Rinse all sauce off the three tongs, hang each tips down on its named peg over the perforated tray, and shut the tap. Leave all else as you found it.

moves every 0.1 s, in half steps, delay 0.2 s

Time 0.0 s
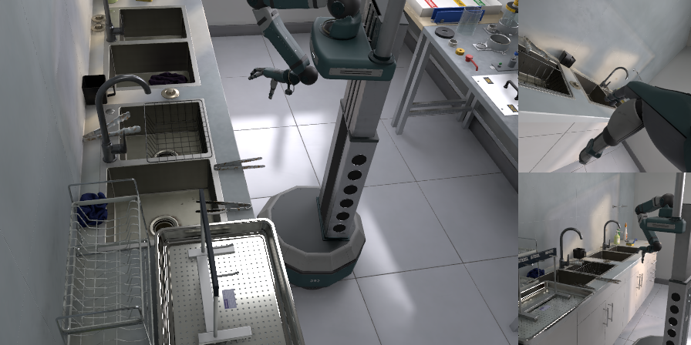C545 R524809682457588521426453548096t515488623i521606624m504606625e516713692

hold
E510502
E534506
E567513
E599518
E619522
E623523
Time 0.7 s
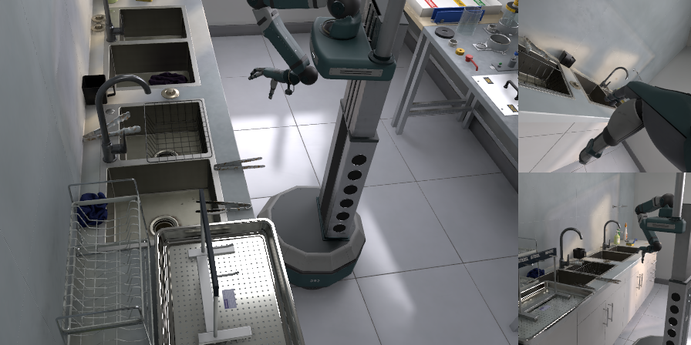C545 R524809682457588521426453548096t515488623i521606624m504606625e516713692

E610521
E582515
hold
hold
hold
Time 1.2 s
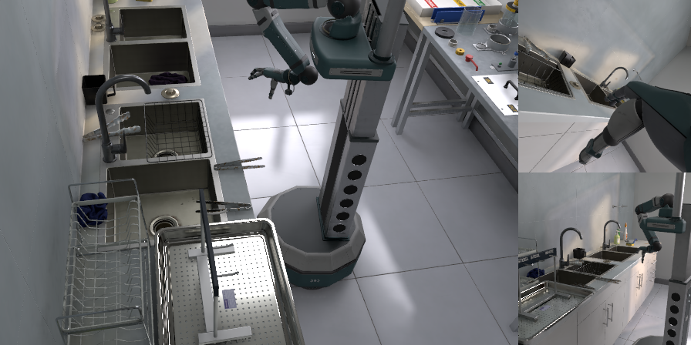C545 R524809682457588521426453548096t515488623i521606624m504606625e516713692

hold
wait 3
B500500501
B500500506
B500500514
B500500522
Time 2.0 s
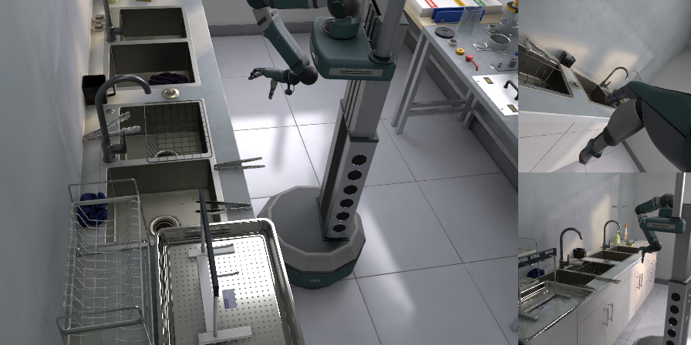C545 R524809682457588521426453548096t515488623i521606624m504606625e516713692

B500500530
B500500538
B500500545
B500500552
R499500498 B500500558
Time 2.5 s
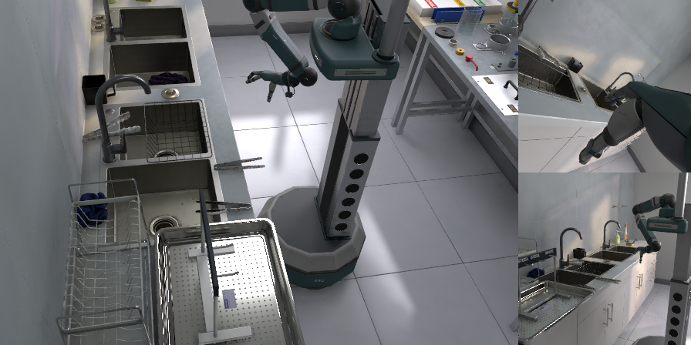C545 R522809674456588517422453541096t515488623i521606624m504606625e512713683

B500500563
B500500568
B500500572
B500500576
R502500499 B500500578
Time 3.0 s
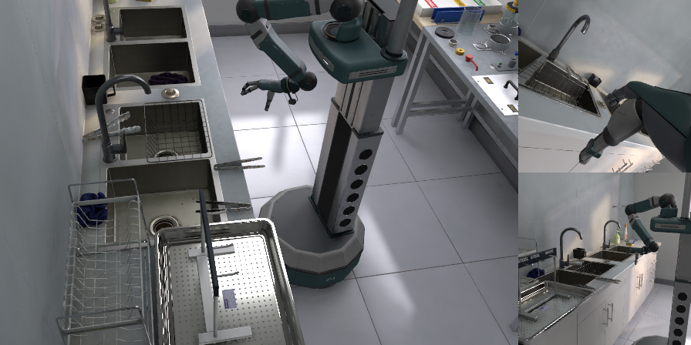C545 R518809655453588506415453522096t515488623i521606624m504606625e507713662

B500500580
B500500582
B500500583
B500500582
B500500581
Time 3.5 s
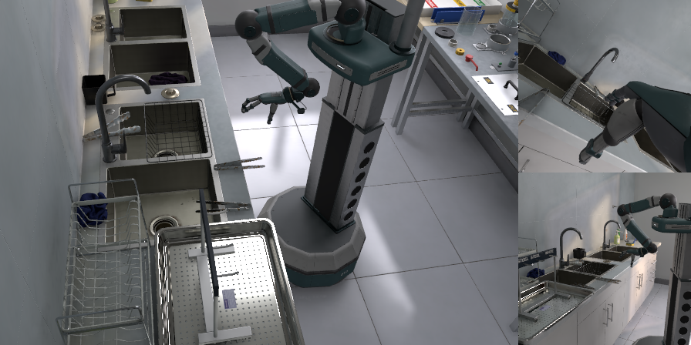C545 R521810630453588492412453496096t515488623i521606624m504606625e508713633

B500500579
B500500576
B500500573
B500500568
B500500563
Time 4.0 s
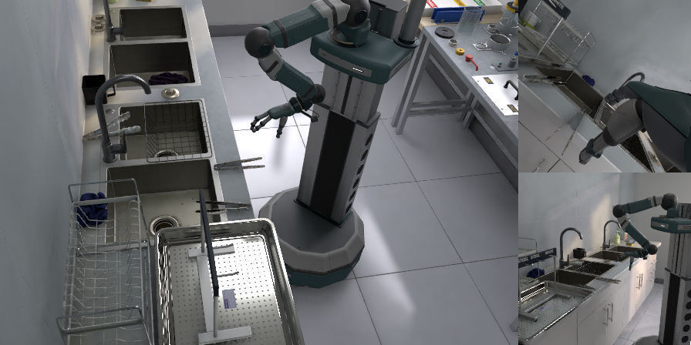C545 R531810606458588478417453470096t515488623i521606624m504606625e517713605

B500500558
B500500552
B500500544
B500500538
B500500530
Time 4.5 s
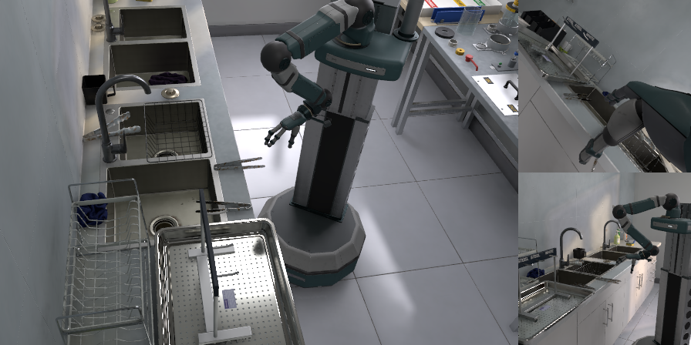C545 R543809591464588469427453451096t515488623i521606624m504606625e530713587

B500500523
B500500514
R497500501 B500500507
B506500502
B517500500
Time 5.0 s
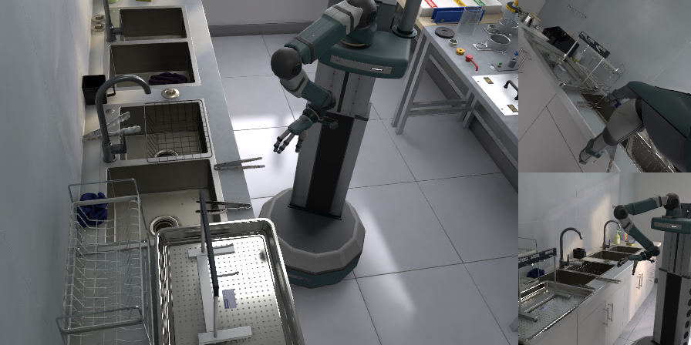C545 R550809585467588465432453444096t515488623i521606624m504606625e537713579

B531500501
B544500502
B553500503
B558500503
B560500504
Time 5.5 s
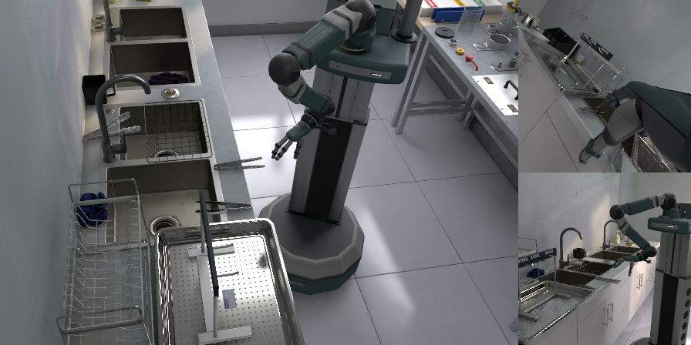C545 R547809576467588465433453443096t515488623i521606624m504606625e535713567

B557500504
B551500503
B542500502
B531500502
B516500501
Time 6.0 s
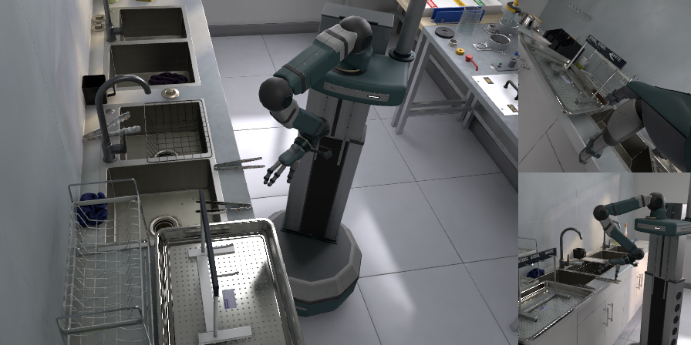C545 R539810541468588465433453442096t515488623i521606624m504606625e528713537

B504500499
B499500494
B499500486
B500500479
B500500472
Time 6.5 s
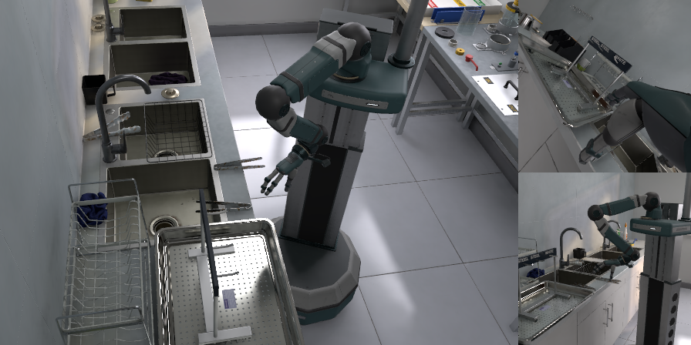C545 R537809534468588465433453443096t515488623i521606624m504606625e525713528

B500500466
B500500461
B500500455
B500500449
B500500444
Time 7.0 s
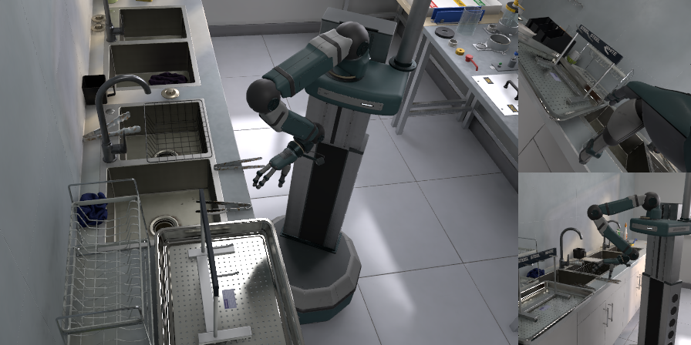C545 R530809540464588469427453450096t515488623i521606624m504606625e518713536

B500500439
R499500502 B500500435
B500500431
B500500427
B500500424
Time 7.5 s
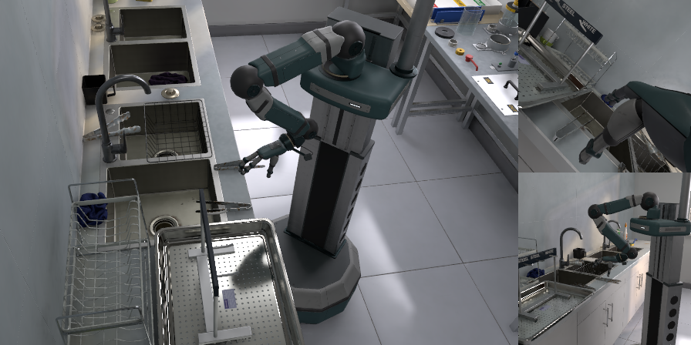C545 R518810555458588478418453468096t515488623i521606624m504606625e506713553

B500500421
B500500419
B500500418
B500500416
B500500416
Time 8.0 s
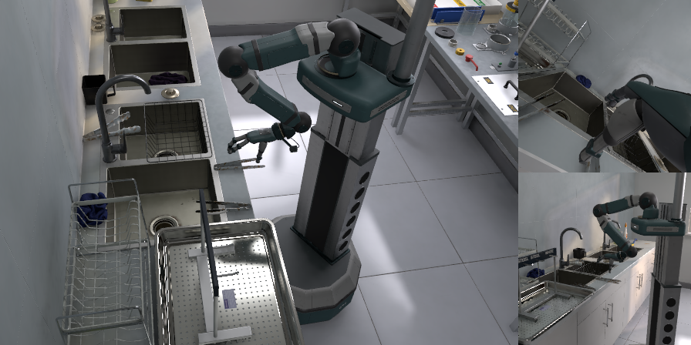C545 R508810577453588491412453493096t515488623i521606624m504606625e496713580

B500500416
B500500416
B500500418
B500500420
B500500421
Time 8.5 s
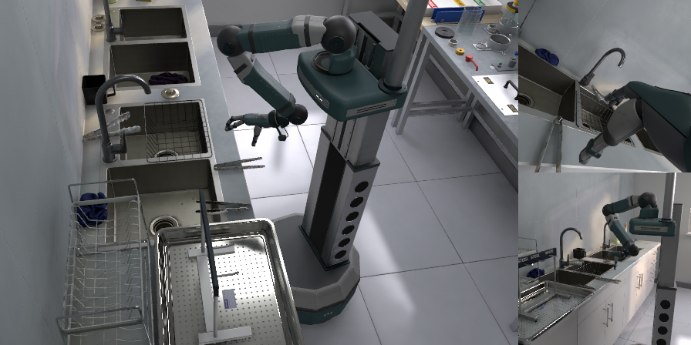C545 R505810601453588504414453518096t515488623i521606624m504606625e494713611

B500500424
B500500428
B500500432
B500500436
B500500441
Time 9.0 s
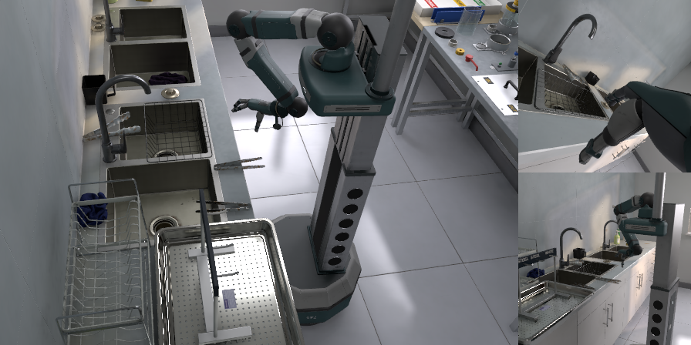C545 R510810629457588519424453545096t515488623i521606624m504606625e501713638

B500500446
B500500452
B500500458
B500500463
B500500469
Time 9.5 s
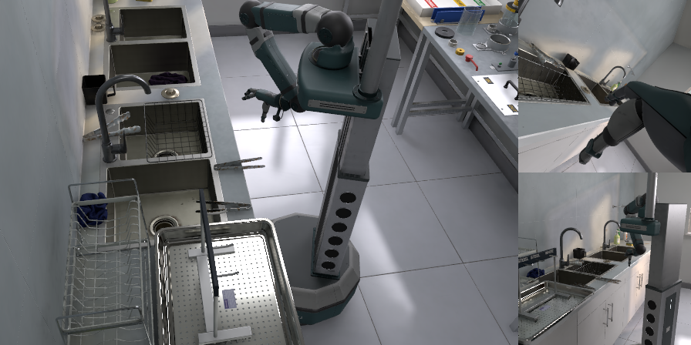C545 R518810645462588528436453560096t515488623i521606624m504606625e511713656

B500500475
B500500482
R498498499 B500500489
hold
R501500498
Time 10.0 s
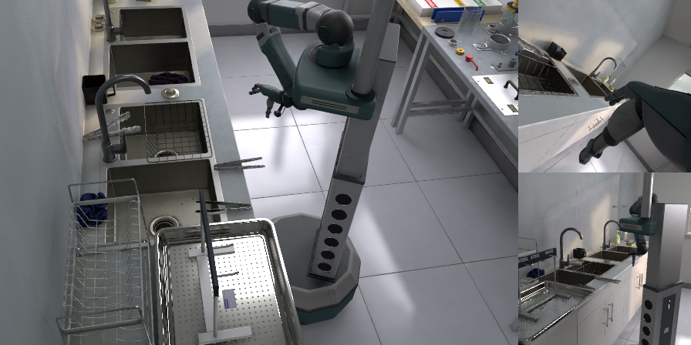C545 R523810653465588532443453567096t515488623i521606624m504606625e518713665

hold
hold
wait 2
Ri501500500
Ri502500500m501500500
Rm502500500
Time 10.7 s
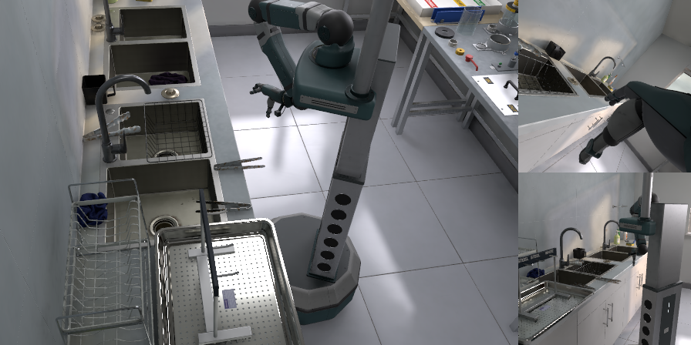C545 R524809653465588532443453567096t515488623i522605624m504606625e518713665

Rm502500500
Ri501500500
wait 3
R476484515499496497500t500504501i500495501m500495500
R451468528498492495500
R431456540498490495500t500505501m500495500
R417448544498490495500t500507501i500497500m500499500
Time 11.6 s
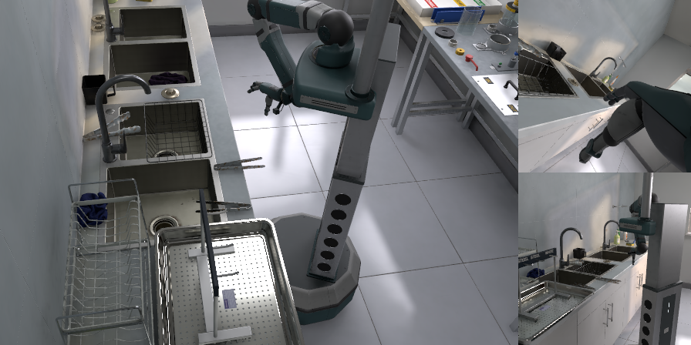C545 R520807655466589531441454566096t515490624i524602625m506604625e517710665

R410442540498488495500t500501500i500499500m500499500
R409440531497486494500i500501500
R407436516496486495500
R409434501496486498500
R415434482495484502500
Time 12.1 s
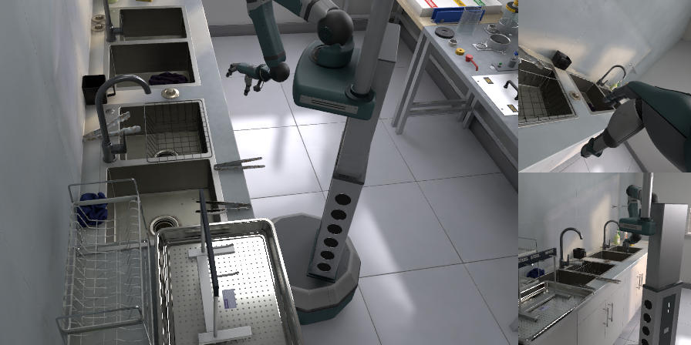C545 R497793665468591526432459560091t515494624i524600625m506601625e512677659

R420432464492484502500
R427434445491484504500
R437436432490484506500
R444438422489484508500
R450438419488484505500
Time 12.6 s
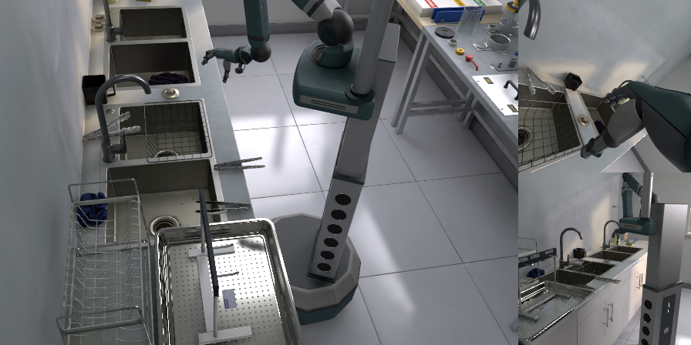C545 R475775656463592514424461552092t515494624i524601625m506601625e512651642

R454440416488484505500
R458442417488484505500
R465450425489486503500
R474460438492488502500
R486476463
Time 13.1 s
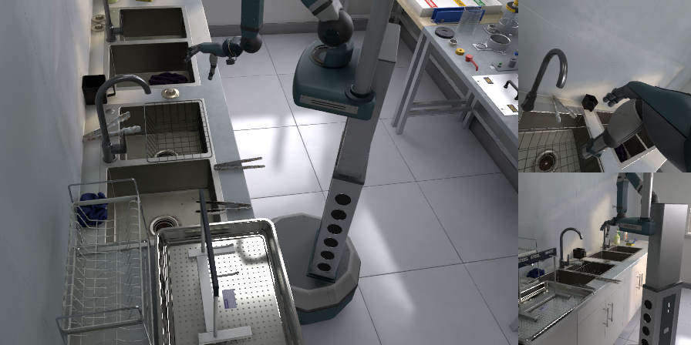C545 R463758634458591499419463545092t515494624i524601625m506601625e517635624

R496492486497498501500
hold
hold
R500504500
R500512500e499512502
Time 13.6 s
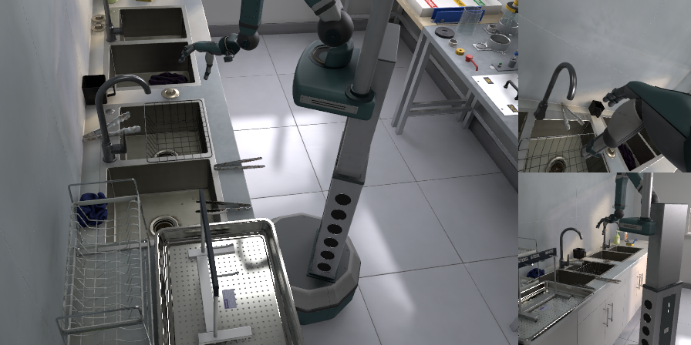C545 R460754627458590495417464543092t515494624i524601625m506601625e521630618

R499524502e500524500
R499534502e500536500
R500544500e495544502
R500548500e493548501
R500546500e495546502
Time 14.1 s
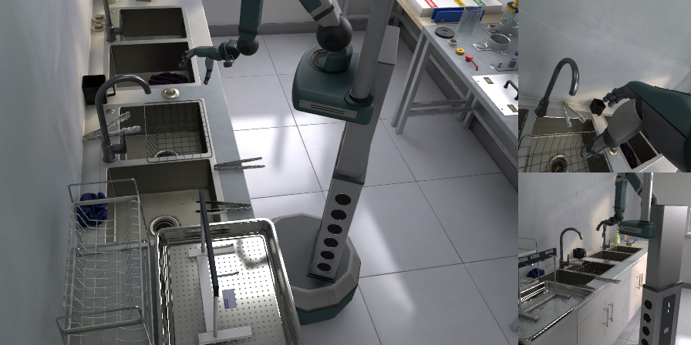C545 R460760627457590495417464543092t515494624i524601625m506601625e520635618

R500542500e497542501
R500536500e503538499
R500538500e503538499
R500540500e500540500
R500540500e500540500
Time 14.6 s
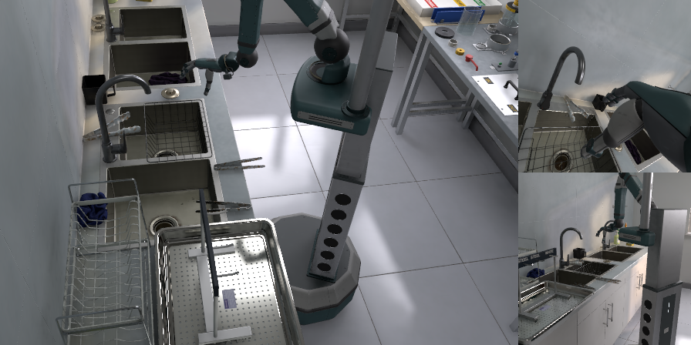C545 R460772627457590495417463543092t515494624i524601625m506601625e519648618

R500540500e500540500
R502540501e500540500
R502538501e502538501
R500538500e502538501
R500540500e500540500
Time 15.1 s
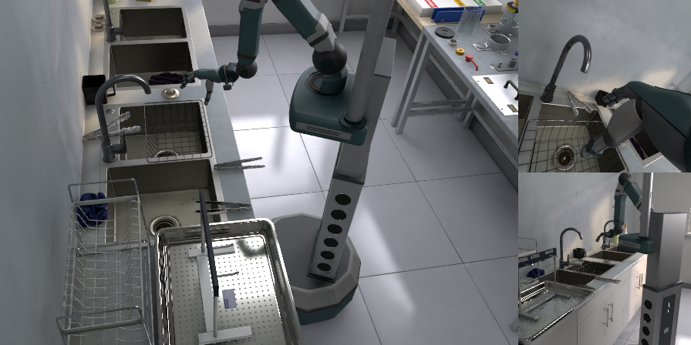C545 R460784627457590495417463543092t515494624i524601625m506601625e519659618

R500540500e500540500
R500536500e503536499
R500526500e511530497
R500514500e511518497
Re505506498
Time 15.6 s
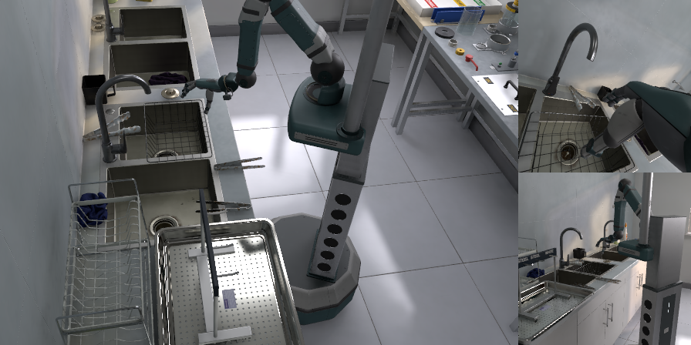C545 R460794627457590495417464543092t515494624i524601625m506601625e519669618

hold
hold
hold
hold
R476518507493504501500
R449538516484510500500
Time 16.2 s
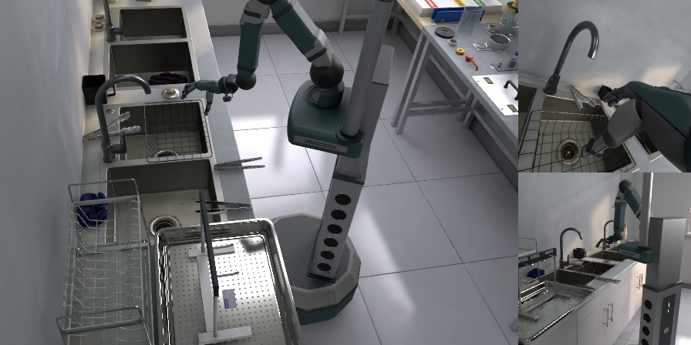C545 R460795627457590495417463543092t515494624i524601625m506601625e521671618

R424552523478514499500
R412558525475516500500
R408562528472518501500
R408564528472520501500
R406562527474518502500
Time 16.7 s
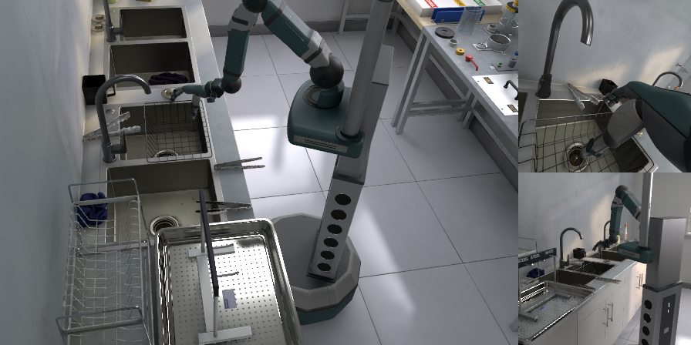C545 R445805631457589485422471555092t515494624i524601625m506601625e511682621

R403556525476516503500
R404546519479514500500
R404538514482510499500
R407528509486508501500
R410520506488506501500
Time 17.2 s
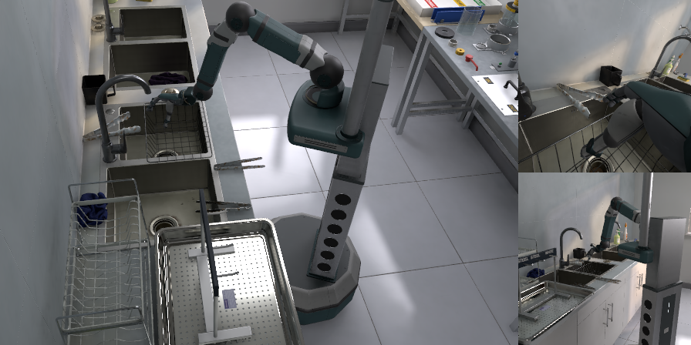C545 R419821636453583471432486572092t515494624i524601625m506601625e499702624

R411512505489504499500
R410508502492502498500
R410508499494502499500
R413508497493502501500
R427506497493502501500
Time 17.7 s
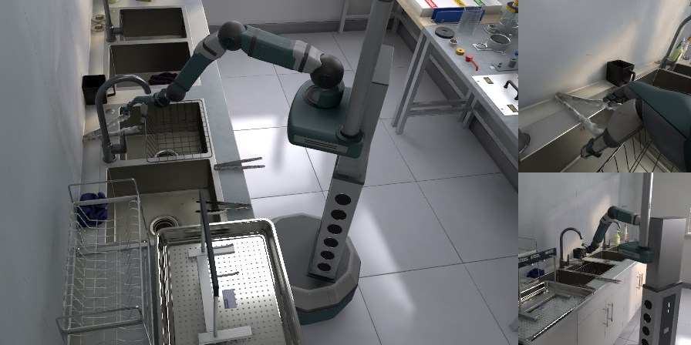C545 R393826637452580465436496577092t515494624i524601625m506601625e493719623

R445502500
R472500501
hold
R499498502
hold
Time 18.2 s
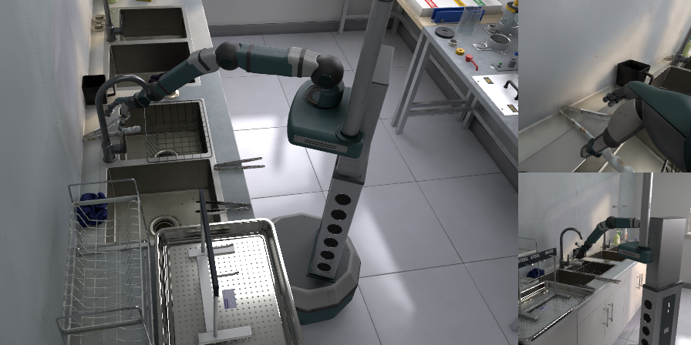C545 R377828636452579461437500577092t515494624i524601625m506601625e492736622

hold
R500500500
hold
R497506501498500499500
R492516502
R487526502
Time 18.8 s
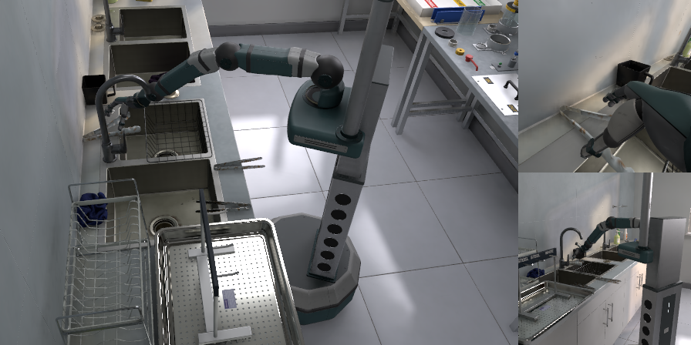C545 R376828636452579462437499578092t515494624i524601625m506601625e492737622

R487532502498500499500
R490532502
R495528502
R499524502
R502520501
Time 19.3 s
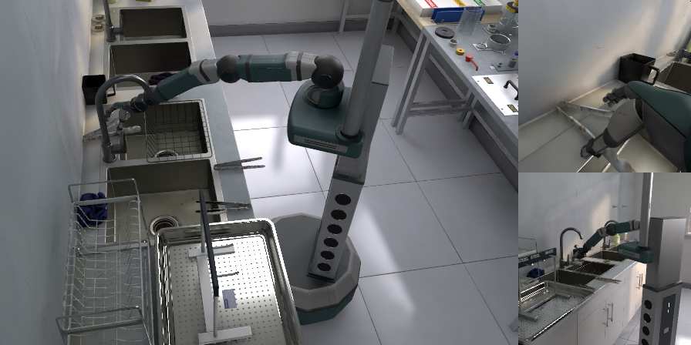C545 R373835637453579461437501578092t515494624i524601625m506601625e493749621

R502514501
R500506500
hold
hold
hold
